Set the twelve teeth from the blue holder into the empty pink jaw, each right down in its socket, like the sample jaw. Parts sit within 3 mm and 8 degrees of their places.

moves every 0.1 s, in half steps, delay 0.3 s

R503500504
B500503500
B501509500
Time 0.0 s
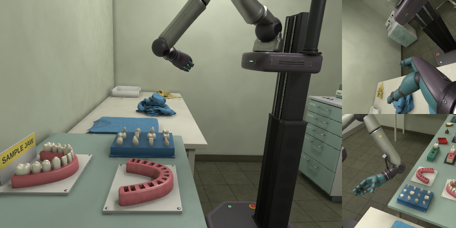C514 R514504560492507599593536505096t515488623i521606624m504606625r487607622l472604602e545425505

R502498501 B502519500
B504529500
B505538501
B506546501
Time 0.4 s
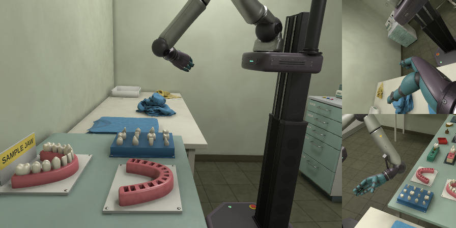C514 R513504557492507599593536505096t515488623i521606624m504606625r487607622l472604602e545425502

B507553501
B507559500
B508563501
B508566501
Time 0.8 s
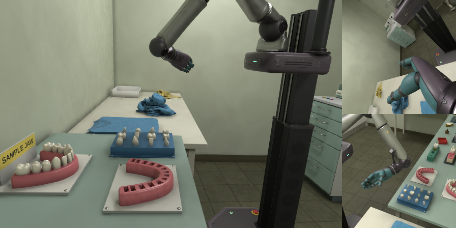C514 R511504536492507599593536505096t515488623i521606624m504606625r487607622l472604602e544425483

B508568501
B508568501
B508566501
B508564501
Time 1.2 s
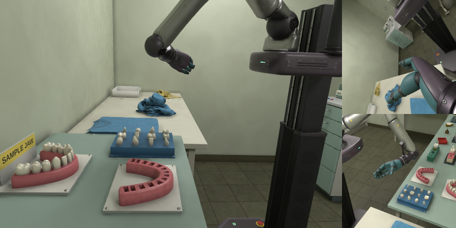C514 R509504511492507599593536505096t515488623i521606624m504606625r487607622l472604602e542425456

B508560500
B507554501
B506547501
B505540501
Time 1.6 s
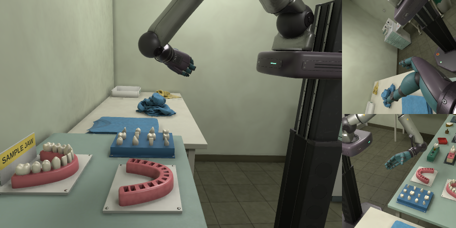C514 R507504484492507599593536505096t515488623i521606624m504606625r487607622l472604602e540425429

B504532500
B503522500
B501512500
hold
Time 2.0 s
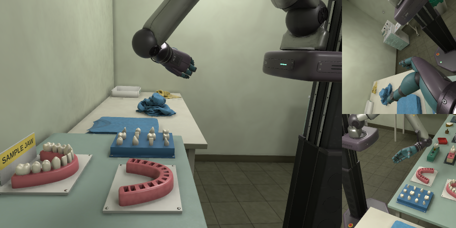C514 R506504466491507599593536506096t515488623i521606624m504606625r487607622l472604602e538425412

hold
hold
hold
hold
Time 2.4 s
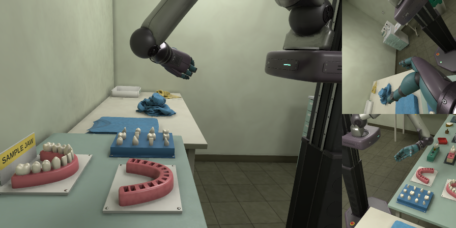C514 R506504464491507599593536505096t515488623i521606624m504606625r487607622l472604602e538425409

hold
hold
hold
Rm500499500
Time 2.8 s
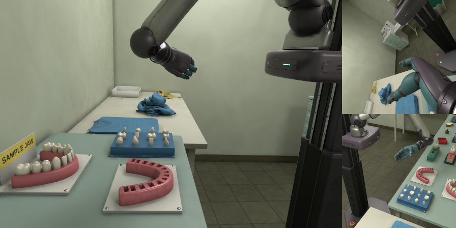C514 R506504463491507599593536506096t515488623i521606624m504606625r487607622l472604602e538425409

Ri498500500m500488501r500494501l500499500
Ri496500500m500457488r500467498l502482507
Ri495500500m502442464r502439474l505451500
Rm502457455r502445453l507438474
Ri498500500m502481466r504470452l505457455
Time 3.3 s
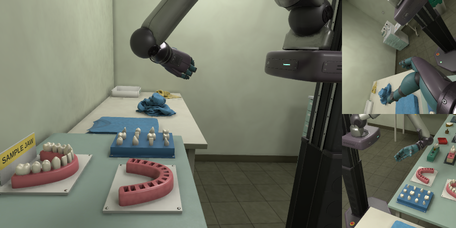C514 R506504463491507599593536506094t515488623i519606624m504588625r487595623l472599604e538425409

Rr502495472l503486462
Rm500498493r500499489l501500480
Rm500500495r500500495
R499500502498502504500t500510501i500490501l501500496
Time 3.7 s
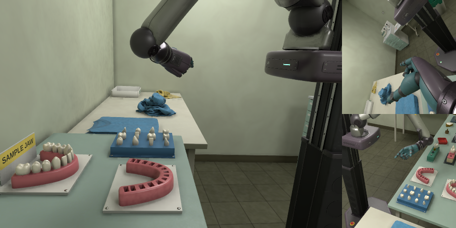C514 R506504463491507599593536506072t515488623i516605624m506544579r490540571l478539567e538425409

R495500502497506510500t500512501i500489501
R488500501497512519500t500514501i500487501
R481500501496518529500t500512500i500487500
R474502502495522536500t500513500i500487500
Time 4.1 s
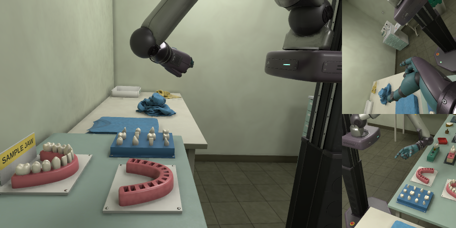C514 R506504463492507599592538505059t515496624i516596625m506544574r490540566l479539560e538425409

R470504502492526541500t500512500i500488500
R470506502492526541500t500511500i500491500m500500499r500500499l500500499
R470508502493526544500t500501500i500497500m500499500r500501500l500499500
R471510503493526544500t500502500i500496500l500499500
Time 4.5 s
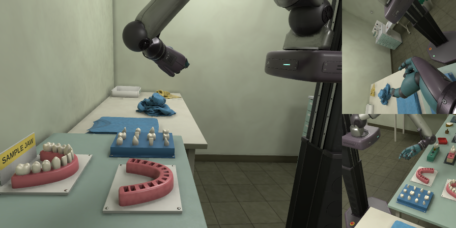C514 R502504463501509600585553494036t515511624i516581625m506544574r490540566l479539560e537425412

R470514502493528544500t501516497i501482497m500500498r500500498l500500499
R470516502491528543500t500503500i500497500m500501500r500499500l500501500
R470518505491528543500t499497500i499506500m500500501
R470520505493526544500t499491501r500500501l500500501
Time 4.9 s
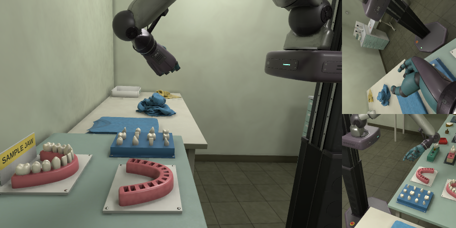C514 R497506463513515598568570480024t515519624i516572625m506543573r490541566l479539559e536424415

R470522505493526544500
R471526503493526544500
R471528503491528543500
R471530503491528543500
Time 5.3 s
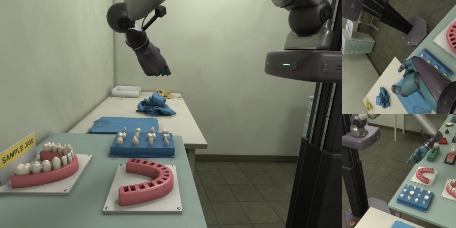C514 R493510463523523595546583469029t515516624i515577625m506543574r490540566l478539560e535423419

R470532505491528543500
R471534503493526544500
R473536504493526544500
R473540504493526544500
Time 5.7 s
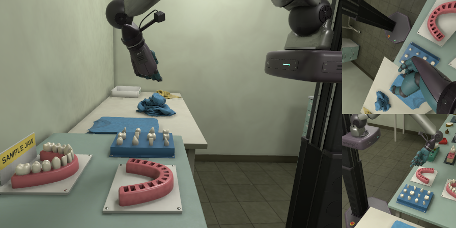C514 R488515463531533589521589460030t515515624i515578625m506543574r490540566l478539560e534422422

R473542504492526545500
R473544504492526545500e499500502
R473546504493528544500e498502499
R473550504491528543500e496506498
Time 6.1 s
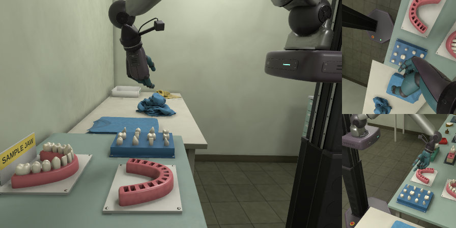C514 R484522463534544583493589455030t515515624i515578625m506543574r490540566l478539560e534422423

R473552504491526543500
R475556505493526544500
R475556505493526544500
R476560503493526544500
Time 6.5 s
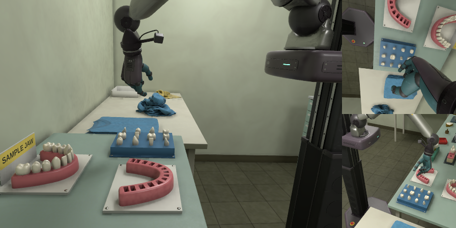C514 R479530463534555576466583455030t515515624i515578625m506543574r490540566l478539560e534422423

R476562503492526545500
R476566503492526545500
R478568504492528545500
R478564504492526541500
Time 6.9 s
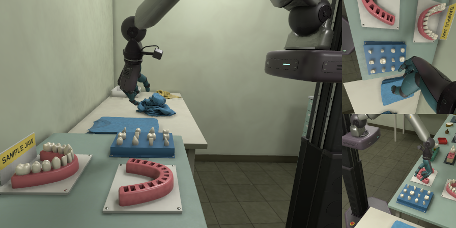C514 R475540463530566569442570459030t515515624i515578625m506543574r490540566l478539560e533424422

R482558504493522535500
R487544504495516527500
R492532503497512519500
R495518502498506512500
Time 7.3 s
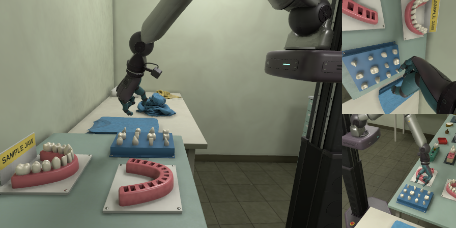C514 R470551463524575562422553466030t515515624i515578625m506543574r490540566l478539560e531429421

hold
hold
hold
hold
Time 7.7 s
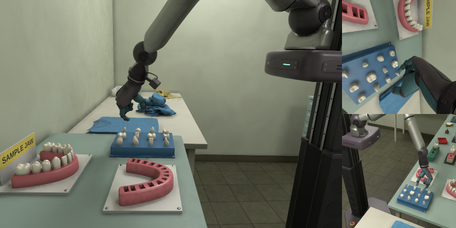C514 R469555463521577560417546469030t515515624i515578625m506543574r490540566l478539560e530432420

hold
R503498504
R504498505
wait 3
R496500503498506508500t500501500
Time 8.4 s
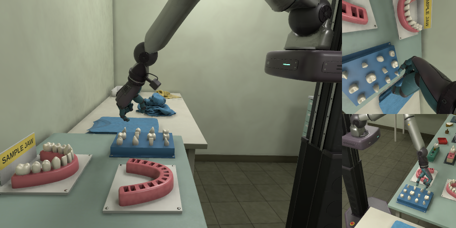C514 R469555463520578560416545469030t515515624i515578625m506543574r490540566l478539560e530432420

R491504504496510516500t501507500i501495500m500500499r500500499l501500499
R481510506493518526500t500501500i500500501m500501500r500501500l501500500
R472514506491522534500t501508499i501493499m500500499r500500499l500500499
R468518506491526538500t500499500i500501500m500500501r500500501l500500501
R466518505492526541500
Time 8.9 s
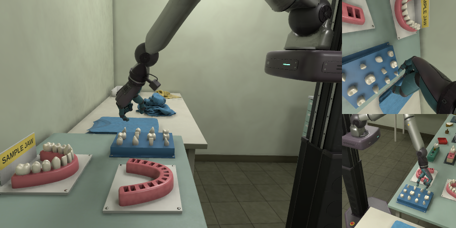C514 R468556464518580558412540472025t515519624i515575625m506543574r490540566l479539559e530432420

R467520503494526542500
R467522503496526543500
R473532504497522537500
R480542503498518530500
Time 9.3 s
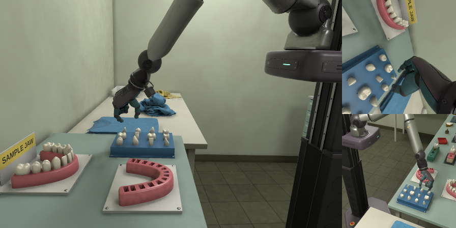C514 R462559464508585552403519484026t515519624i515576625m506543575r490540566l479539560e529437417

R489556503
R496564503
R501558503500502504500
R502546501
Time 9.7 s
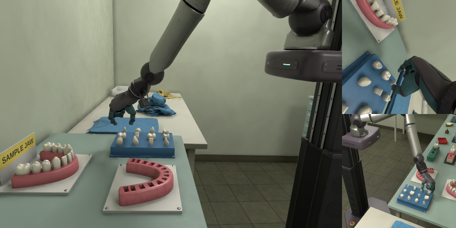C514 R457565464499587550400502495026t515518624i515576625m506543575r490540567l479539560e528447411

R502530501
R502518501
hold
hold
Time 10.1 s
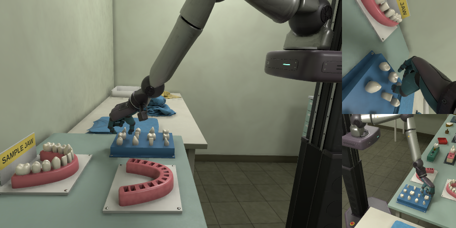C514 R457573464498587550400500496026t515518624i515576625m506543575r490540567l479539560e527456410

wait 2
R500502500t500505500i500495500
R500504500
R500504500t500505500
R500502500t500504500i500496500
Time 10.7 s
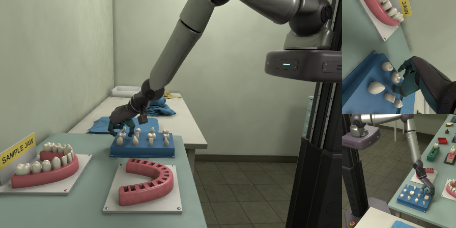C514 R457575464498587550400500496025t515519624i515575625m506543575r490540567l479539560e526457410

Rt500504500i500496500
Rt500504500i500496500
Rt500504500i500495500
Rt500503499i500497499m500500499r500500499l500500499
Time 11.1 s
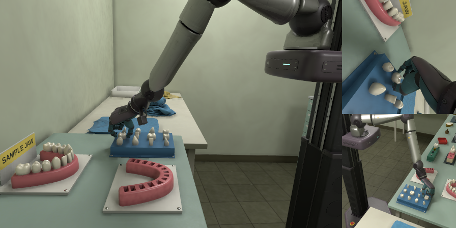C514 R457575464498587550400500496017t515524624i516570625m506543575r490540567l479539560e526458410

R503490504t501509498i501491498m500500497r500500497l500500498
R503480504t501515496i502485496l501500497
R501458503t501516495i502484495m500500497r500500497
R503440499500498500500t501517495i502483495m500500497r500500497l501501497
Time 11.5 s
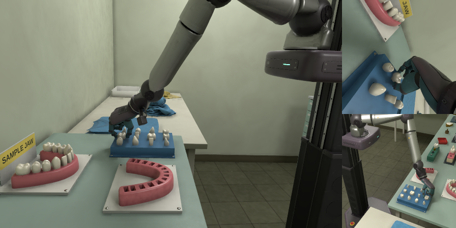C514 R457575464498587550400500496015t515526624i516568625m506543574r490540566l479539560e526458410

R507424488500490500500m500500497r500500497
R512422473500478500500m500500497r500500497l500500498
R519430451500466500500m500500497r500500497l500500498
R523444431500456500500
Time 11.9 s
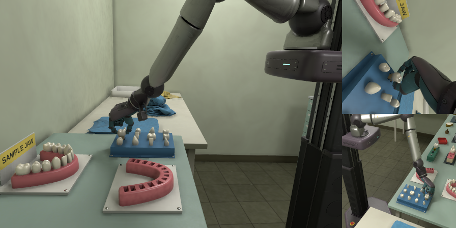C514 R457569464497586550400500495013t515527624i516567625m506543570r490540562l479540556e527450410

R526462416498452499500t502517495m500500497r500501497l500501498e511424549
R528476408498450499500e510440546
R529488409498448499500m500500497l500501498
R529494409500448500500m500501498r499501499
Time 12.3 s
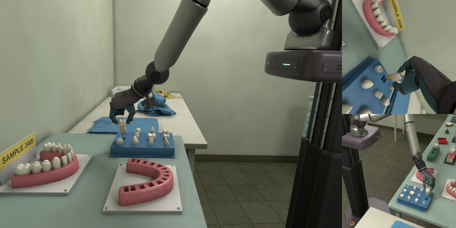C514 R459559456488586549403500477013t515527624i516567625m506544567r491540559l479540554e530435416

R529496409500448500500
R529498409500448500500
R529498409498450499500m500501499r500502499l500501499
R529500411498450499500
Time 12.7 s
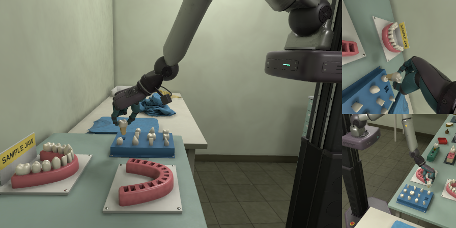C514 R463557441476586544413500452013t515527624i516567625m506544563r490541557l478541552e531429421

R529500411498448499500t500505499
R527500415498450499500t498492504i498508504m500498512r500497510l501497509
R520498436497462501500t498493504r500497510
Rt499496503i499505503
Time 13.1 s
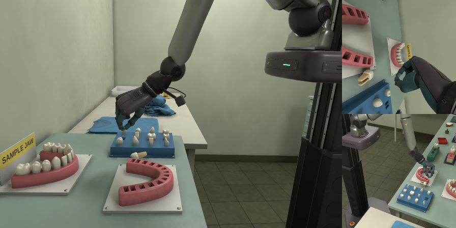C514 R467557426465586536429501430000t517541620i517553621m506545562r490543556l478542551e531427424

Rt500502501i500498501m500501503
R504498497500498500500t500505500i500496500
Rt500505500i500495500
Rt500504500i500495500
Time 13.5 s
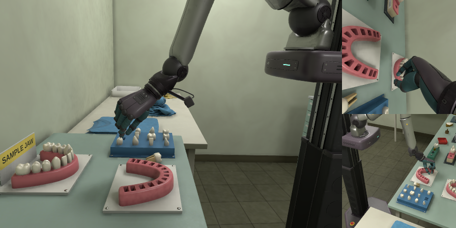C514 R469557416458587528444500417000t515536624i516560625m506543574r490540566l479539560e531427427

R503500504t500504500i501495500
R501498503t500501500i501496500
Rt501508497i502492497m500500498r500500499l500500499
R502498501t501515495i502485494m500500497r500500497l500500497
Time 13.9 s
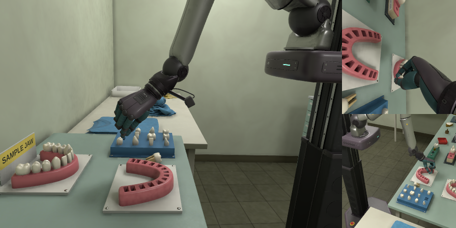C514 R469557416458586528444500417000t515541624i516555626m506544574r490540566l479539560e531427426

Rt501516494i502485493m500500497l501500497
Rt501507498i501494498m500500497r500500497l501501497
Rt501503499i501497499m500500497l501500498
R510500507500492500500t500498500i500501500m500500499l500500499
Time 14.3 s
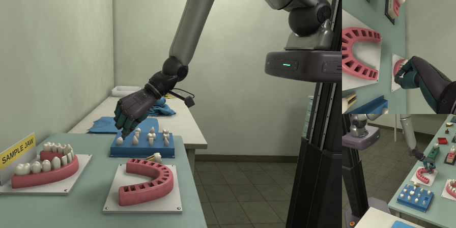C514 R469557416458587528444500417000t515543624i516552625m506544572r490540564l479539558e531427426

R518502514500482500500t500486501i499512501m500500502r500500502l500500502
R530504525499470502500t500478500i498521500m500500504r500501503l500500503
R543506534499462502500t501479500i499520500m500500502r500501503l500500503
R551508540501454503500t500487499m500500502r500500502
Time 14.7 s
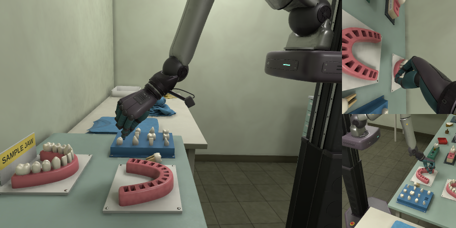C514 R470557416458586527446500416000t514541624i517554626m506544570r490540562l479539556e530426428

R555508542501452503500l500500501
R556508543499450502500
R556510543499450502500m500500501r500500501
R556510543500450500500
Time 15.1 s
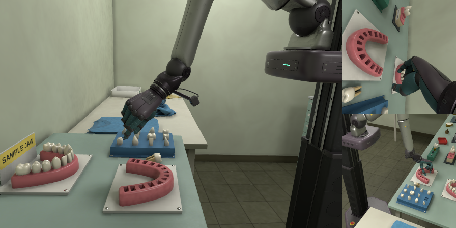C514 R475558420452586519464500407025t515519624i515575626m506544573r490540565l479539559e529427439

R556510543500450500500t500501500i499499499
R555510542499450502500
R555510542499450502500i500499500
R548522538499454502500
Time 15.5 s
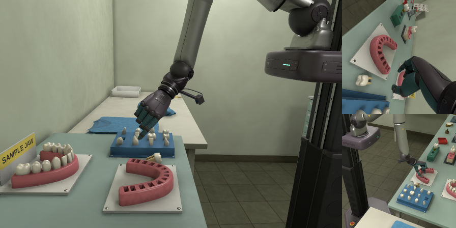C514 R484559426448585505490500400027t515518624i515576626m506544574r490540566l479539559e528428448

R537536528500462500500
R522554518500476500500
R511568508
R507574504
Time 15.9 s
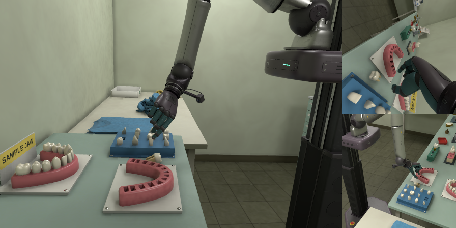C514 R491562432447585491516500401025t515519624i515575626m506544574r490540566l479539559e526431453

R504576502500498500500
R504564500
R502550501
R502532501
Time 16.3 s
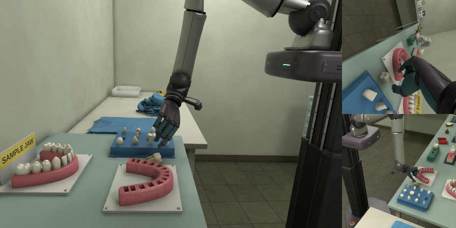C514 R493572433448585487524500403025t515519624i515575626m506544574r490540566l479539559e523442455

R502520501
hold
hold
hold
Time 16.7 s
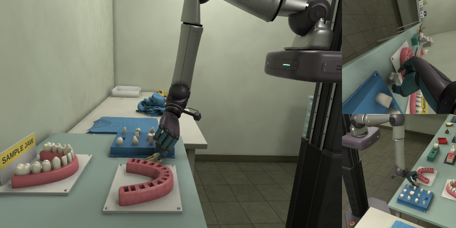C514 R493580433449585487525500403025t515519624i515575626m506544574r490540566l479539559e521448456

hold
R503502499t500504501i500494500
R503506499
Rt500504500i500494500
R503504499t500506500i500494500
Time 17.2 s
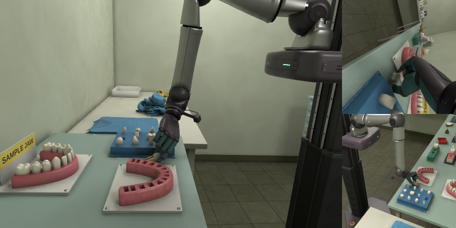C514 R493581433449585487525500403024t515520624i515573626m506544574r490540566l479539559e521449456

Ri500494500
Rt500503499i500496499
Rt501510497i501490497m500500498r500500498l500500498
Rt502517496i502484495m500500497r500500497
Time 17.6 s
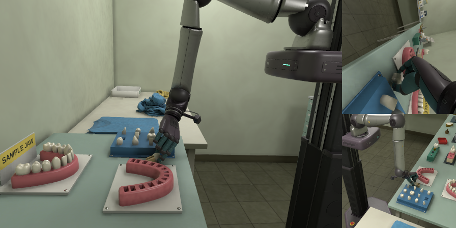C514 R493582433448585487525500403017t515524625i515568626m506544574r490540566l479539559e521450456

R502492501t502518496i503483495m500500497l501500497
R502482501t502519495i503483495m500500497r500500497
R502462501m500500497r500500497l501501498
R501442498501502498500m500500497r500500497l500500498
